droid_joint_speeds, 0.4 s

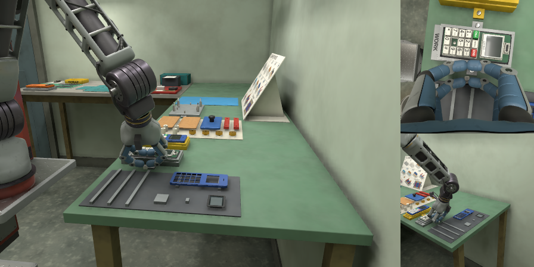R joints 13 20 120 32 55 -44, 743 13 842, -7 47 -88, 99 14 0, 0, tips 18 -6 130, 18 7 130, -18 9 131, -18 -11 131. Torso joints 263. Base. Camera 964 -663 1141, -11 95 -31, 99 12 0

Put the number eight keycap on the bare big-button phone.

[0.00, -0.02, -0.01, -0.01, 0.03, 0.02, 1.00, 0.000, 0.000, 0.000, 0.000, 0.000, 0.000, 0.000, 0.000, 0.000, 0.000, 0.000, 0.000, 0.000, 0.000, 0.000, 0.000]
